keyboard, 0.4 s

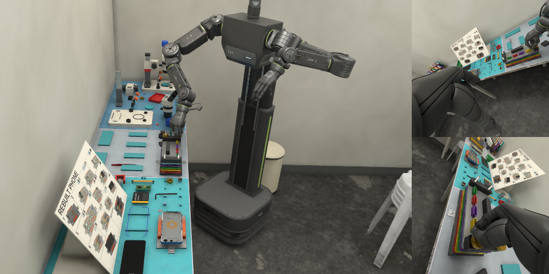R -65 913 1646, 0 100 -1, -38 -1 -92, 0, tips 23 42 99, 21 47 106, 8 51 107, -9 36 47, -18 35 43. L 294 630 1541, 0 100 0, 83 0 56, 81, tips 13 10 103, 18 -89 104, 3 -90 105, -11 -90 102, -24 -88 86. Base. Camera 1016, 4 48 87, 100 -7 0

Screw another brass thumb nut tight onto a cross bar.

R> d2 r3 s4 index -1 -2 0
